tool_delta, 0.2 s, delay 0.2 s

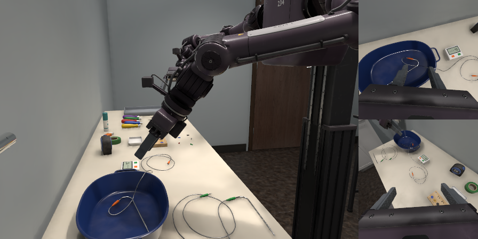R -17 141 1096, -25 67 -70, -93 5 37, 110. L -87 223 626, -58 80 14, 23 -1 97, 50. Camera 374, 0 23 97, 100 1 0

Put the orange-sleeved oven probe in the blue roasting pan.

done
